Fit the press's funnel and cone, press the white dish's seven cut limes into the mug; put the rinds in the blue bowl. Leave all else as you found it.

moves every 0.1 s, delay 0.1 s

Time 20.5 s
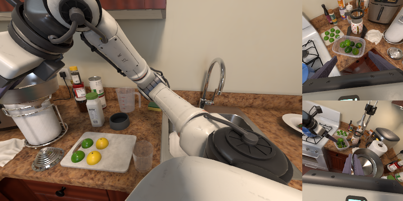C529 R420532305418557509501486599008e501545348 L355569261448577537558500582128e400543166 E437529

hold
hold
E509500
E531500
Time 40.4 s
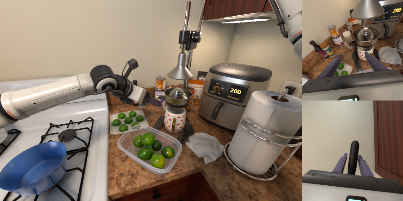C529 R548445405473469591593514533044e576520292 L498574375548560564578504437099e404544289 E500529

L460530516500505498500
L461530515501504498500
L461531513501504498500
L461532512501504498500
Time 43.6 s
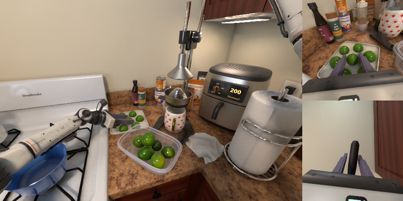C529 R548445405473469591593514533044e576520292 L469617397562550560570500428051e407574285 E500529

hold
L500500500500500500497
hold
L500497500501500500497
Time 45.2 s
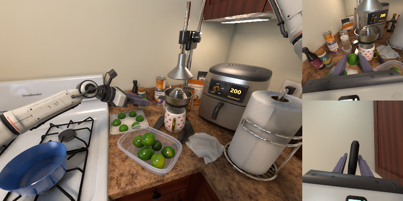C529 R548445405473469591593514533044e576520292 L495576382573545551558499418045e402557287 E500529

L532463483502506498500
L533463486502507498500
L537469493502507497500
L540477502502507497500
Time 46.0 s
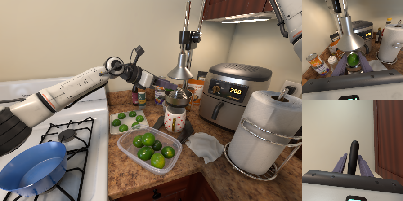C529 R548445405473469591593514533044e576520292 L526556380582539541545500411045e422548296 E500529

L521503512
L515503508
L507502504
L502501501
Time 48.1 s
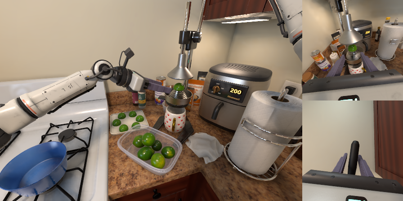C529 R548445405473469591593514533044e576520292 L516557375582539542546500411063e412550293 E500529

hold
hold
R491499489500500495500
R483499478501501489500
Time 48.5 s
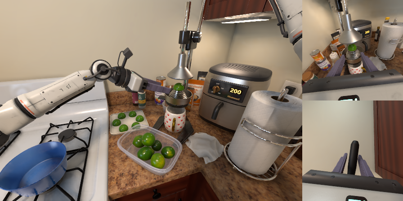C529 R548445404472469591594513533044e576520292 L515557374582539542545500411063e411550292 E500529

R477501469501501484500
R470503461502501482500
R467507457502501481500
R468511458502500480500
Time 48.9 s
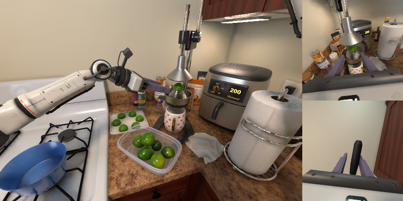C529 R538446390468474591595490530045e582524291 L515557374582539542545500411063e411550292 E500529

R469516461503499480500
R470519463503499481500
R471523465503499481500
R472526467503499480500
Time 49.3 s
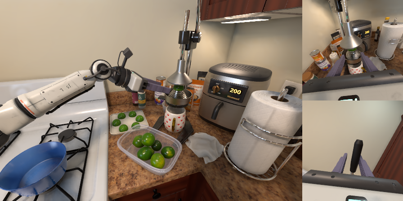C529 R527453373462480591588462528045e589526290 L515557374582539542545500411063e411550292 E500529

R475529470504499480500
R477530473504498481500
R479532476504498481500
R480533478504498480500
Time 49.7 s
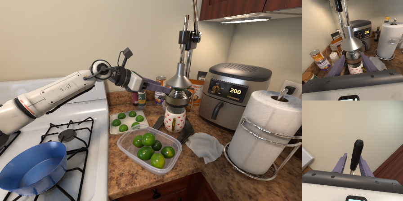C529 R518464360457486589574437525045e595529287 L515557374582539542545500411063e411550292 E500529

R482534480504498480500
R484534482505498481500
R485535485506498481500
R487535487506498481500
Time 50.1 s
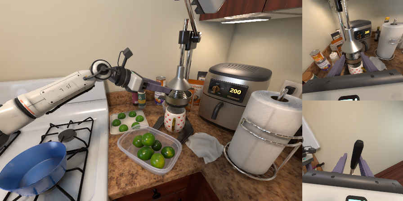C529 R512478351453491588553418520045e601531285 L515557374582539542545500411063e411550292 E500529

R489536488505498481500
R490536490506497481500
R492536491506497481500
R494537493506497481500
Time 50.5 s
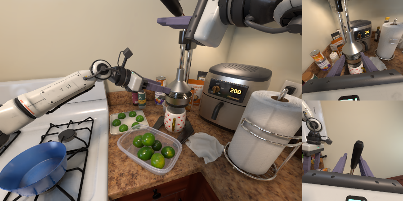C529 R509493346448496585528405512045e606535282 L515557374582539542545500411063e411550292 E500529

R495537494507497482500e513506490
R497536496507497483500
R498532498506497484500
R498539498504497485500
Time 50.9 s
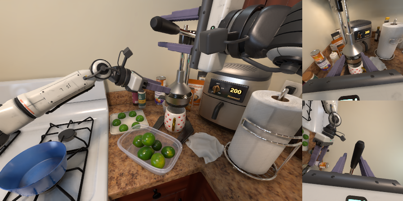C529 R508505344445499583503400500048e612537278 L515557374582539542545500411063e411550292 E500529

R499540499504497485500
R500538500504497486500
R500536502503497487507
R500533502502498489500
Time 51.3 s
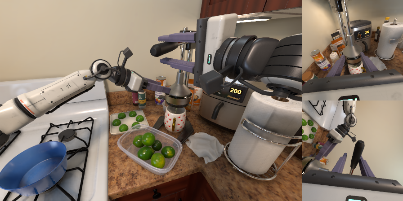C529 R509515344442502582485402492049e616541275 L515557374582539542545500411063e411550293 E500529

R500532502500498492500
R499531501498499494490
R499531501497499495492
hold
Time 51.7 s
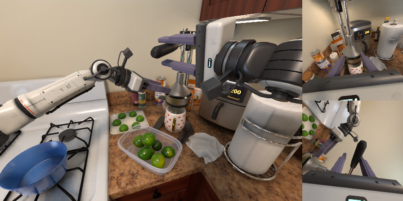C529 R509515344442501582480403487052e617541274 L515557374582539542545500411063e412550293 E500529

hold
hold
hold
hold
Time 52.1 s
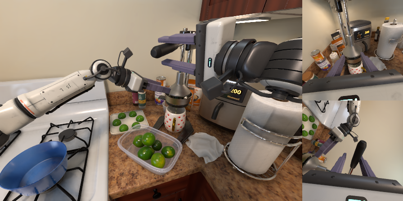C529 R509515344442501581480403487052e617541274 L515557374582539542545500411063e412550293 E500529

hold
hold
hold
hold
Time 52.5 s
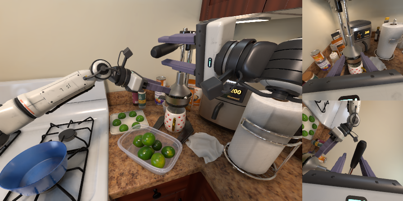C529 R509515344442501581480403487052e617541274 L515557374582539542545500411063e412550293 E500529

hold
hold
hold
hold
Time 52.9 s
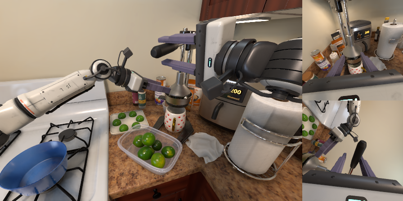C529 R509515344442501581480403487052e617541274 L515557374582539542545500411063e412550293 E500529

hold
hold
hold
hold
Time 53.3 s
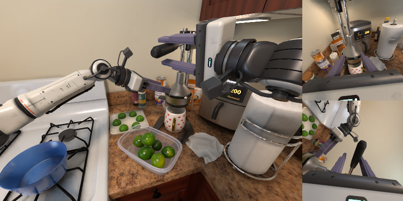C529 R509515344442501581480403487052e617541274 L515556374582539542545500411063e412550293 E500529

hold
hold
hold
hold
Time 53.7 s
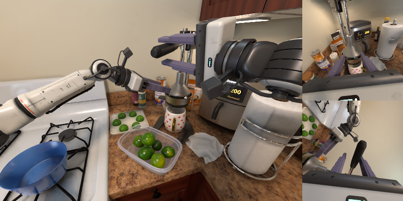C529 R509515344442501581480403487052e617541274 L515556374582539542545500411063e412550293 E500529

hold
hold
hold
hold
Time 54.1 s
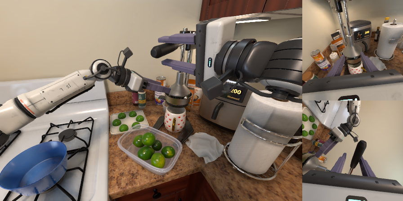C529 R509515344442501581480403487052e617541274 L515556374582539542545500411063e412550293 E500529

hold
hold
hold
hold
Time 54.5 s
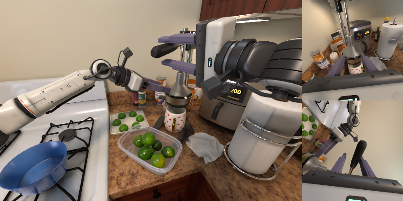C529 R509515344442501581480403487052e617541274 L515556374582539542545500411063e412550293 E500529

hold
hold
hold
hold
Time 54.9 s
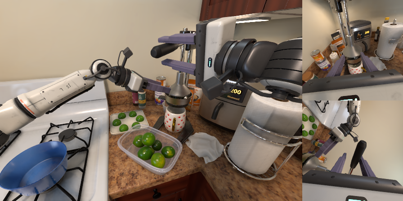C529 R509515344442501581480403487052e617541274 L515556374582539542545500411063e412550293 E500529

hold
hold
hold
hold
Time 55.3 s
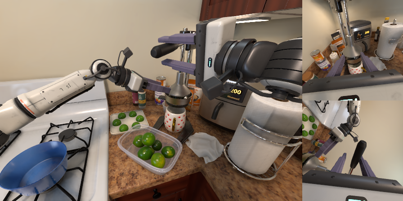C529 R509515344442501581480403487052e617541274 L515556374582539542545500411063e412550293 E500529

hold
hold
hold
hold
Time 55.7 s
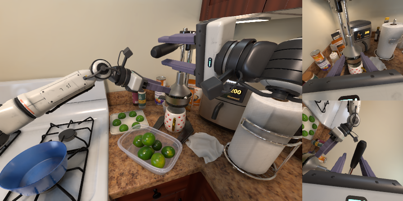C529 R509515344442501581480403487052e617541274 L515556374582539542545500411063e412550293 E500529

hold
hold
hold
hold
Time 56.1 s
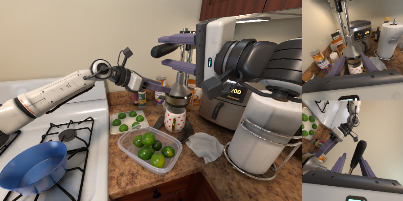C529 R509515344442501581480403487052e617541274 L515556374582539542545500411063e412550293 E500529

hold
hold
hold
hold
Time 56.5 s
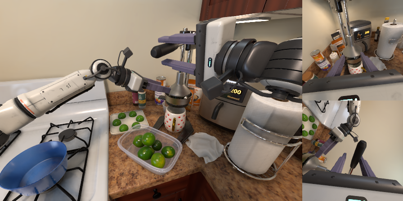C529 R509515344442501581480403487052e617541274 L515556374582539542545500411063e412550293 E500529

hold
R498522500494500500500
R497511499492501505500
R496496499492502509500e494495506
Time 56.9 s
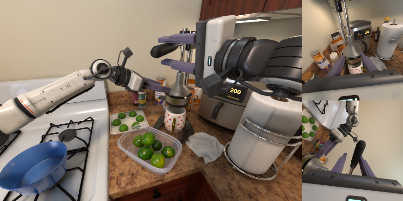C529 R509515344442503582484402492048e616541275 L515556374582539542545500411063e411550293 E500529

R496479499493503513500
R497463502494503515500
R499460504494503516500
R502459507494503517500
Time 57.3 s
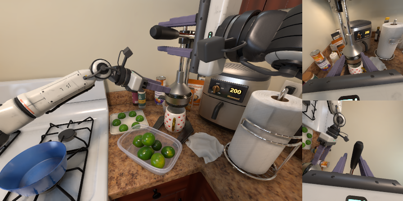C529 R508504344446500584504400503044e612537278 L515557374582539542545500411063e411550292 E500529

R503460510494503517500
R505461512494502517500
R507462514494502517500e488489506
R509462517494502517500e489489505
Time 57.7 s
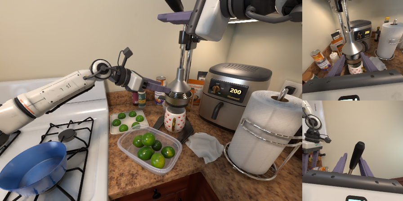C529 R509486348450495586529405512044e606533282 L515557374582539542546500411063e411550292 E500529

R511463519495502518500e487491506
R513464522495502518500
R514465524496502518500
R516467526496502518500
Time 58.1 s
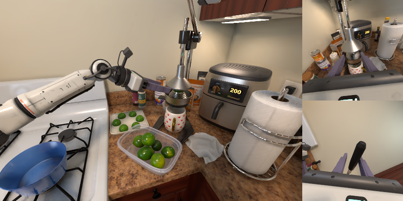C529 R515470356454490588553417518044e600528285 L515557374582539542546500411063e411550292 E500529

R518468529496501519500
R521469532497501519500
R523471534497501518500
R525474537498501518500
